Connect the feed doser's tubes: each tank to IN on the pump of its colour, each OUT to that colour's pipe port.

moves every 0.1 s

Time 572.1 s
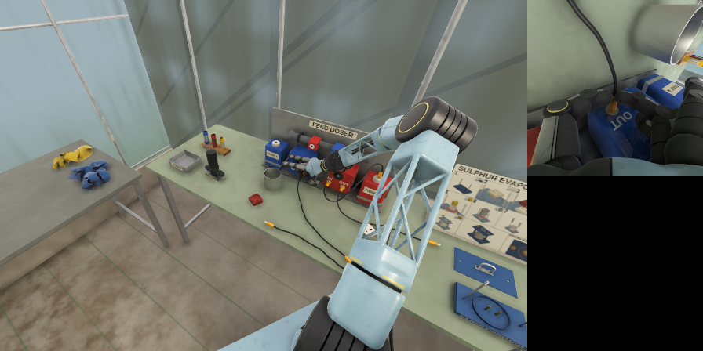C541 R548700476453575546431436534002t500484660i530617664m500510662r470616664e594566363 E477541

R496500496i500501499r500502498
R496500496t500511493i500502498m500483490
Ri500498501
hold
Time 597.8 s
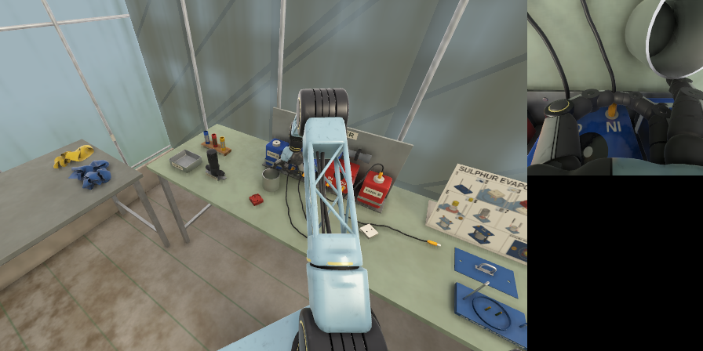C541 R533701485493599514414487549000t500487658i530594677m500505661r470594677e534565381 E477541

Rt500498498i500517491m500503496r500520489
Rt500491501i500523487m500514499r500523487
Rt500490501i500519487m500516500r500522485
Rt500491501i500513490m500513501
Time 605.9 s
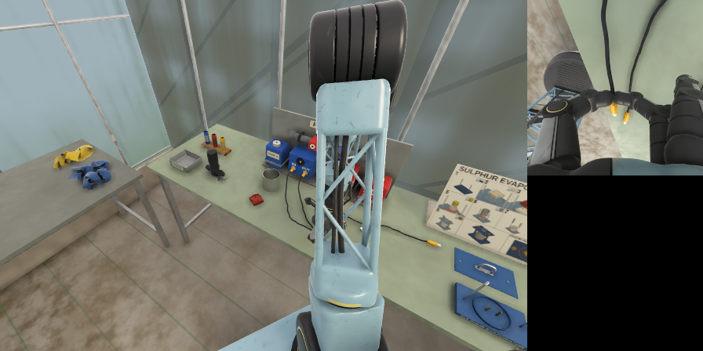C541 R556696380501600503577497564000t500485657i530607671m500506661r470604672e529522336 E477541

R486469533507512505500i500501499r500497502
R482467542509515505500i500501499
R479469547512519505500t500512493m500480486r500500499
R479471551514521505500t500514492i500497501m500477484r500501499
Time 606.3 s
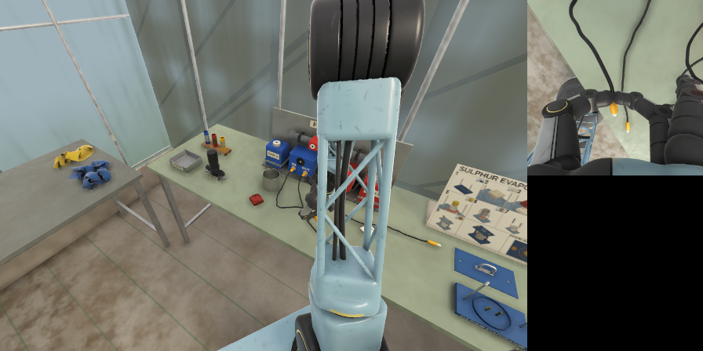C541 R548682398496598518590496543000t500485657i530607670m500506660r470601674e527518327 E477541

R479474552516522504500t500517490i500496502m500474480r500500499
R479476552518523503500t500519488i500495503m500471477r500496502
R479479552519523502500t500520487i500494503m500468474
R480481552520523501500r500495502
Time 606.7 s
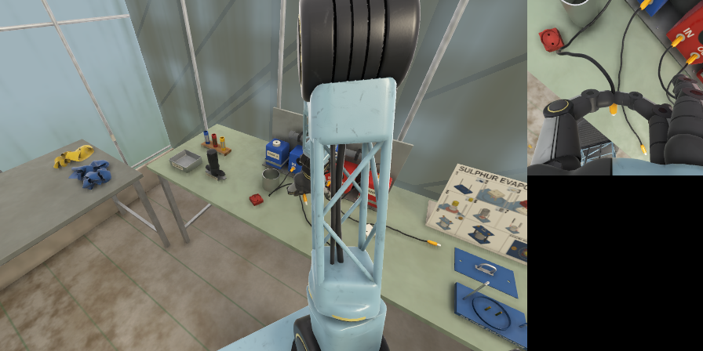C541 R540672421502591541599493510000t500487657i530601674m500505660r470599675e523517324 E477541

R481483553521524500500t500517489i500498501m500472478r500498501
R481484553522524499500t500515491i500499500m500475481r500501499
R482486553522524499500t500513492i500502499m500477484r500504498e492511521
R483486554522523498500t500511494i500504498m500481487r500506497e485516527
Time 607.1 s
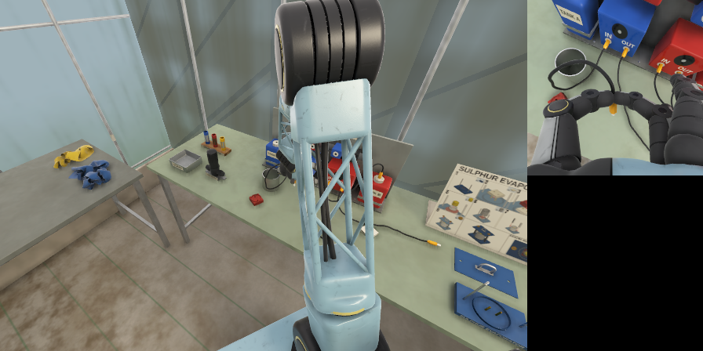C541 R533665443520576562597495475000t500487657i530600674m500505661r470599674e517520329 E477541

R484487556521524497500t500509495i500506496m500484489r500507496e474521532
R483487557520524496500t500507496i500507496m500487492r500508496e465527535
R483487558519524496500t500505498i500508495m500491495r500508495e461533538
R485487558519523495500t500503499i500509495m500494497r500508495
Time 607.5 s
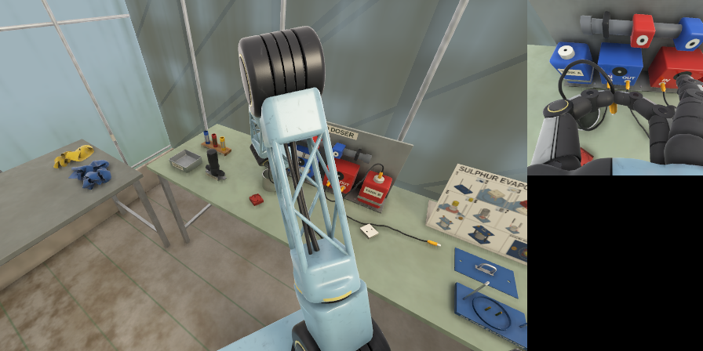C541 R527659467545557569583502444000t500486658i530608669m500506662r470608669e504530342 E477541

R485487558517522494500i500508495m500493496r500507495
R486487557515521494500t500504498i500506496r500506496
R488487554512519494500
R490488550510517494500i500503497r500503497
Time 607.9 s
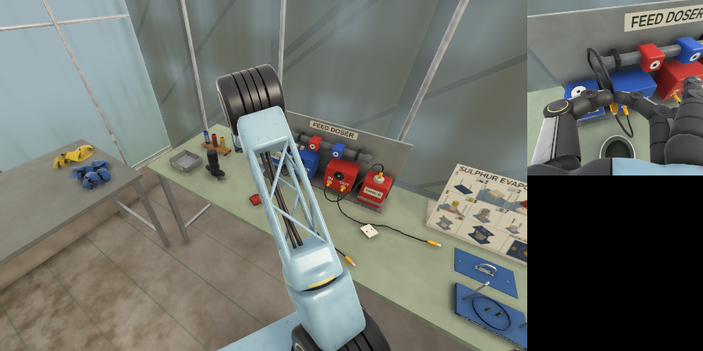C541 R522653489568541561564509424000t500485659i530615665m500507662r470615665e492548358 E477541

R491490546508515494500
R491492543507513494500
R493493541506511494500t500506497i500501500m500490494r500501500
R494496540504509495500i500499501r500500501
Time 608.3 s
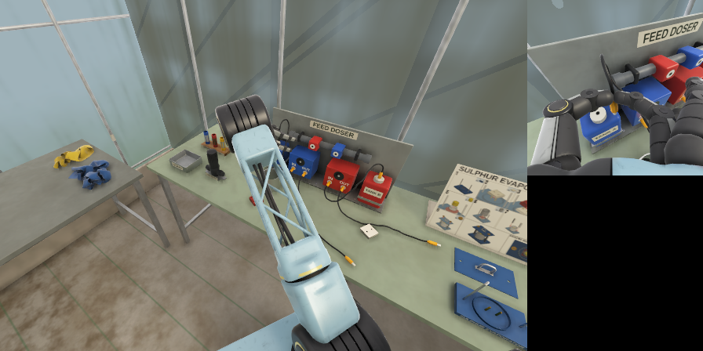C541 R519649506581530550549511414000t500485659i530618663m500506662r470617663e486568373 E477541

R495501539503507496500t500507496m500489493
R496509533502504497500m500488492r500498502
R497517522i500499501m500487492r500498501
R499516511t500508495i500499501m500487491
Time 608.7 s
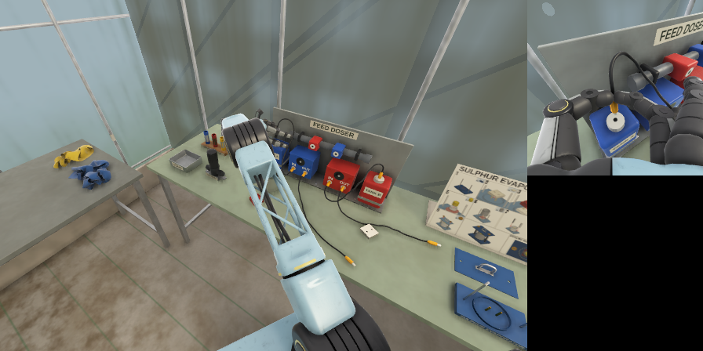C541 R517654518585527546544511411000t500485659i530615665m500506662r470615665e486588383 E477541

R500508504501499499500i500498501m500486491
Rt500509495i500496502m500485490r500497502
R500500500i500494504r500493505
Ri500493505m500484489r500492505
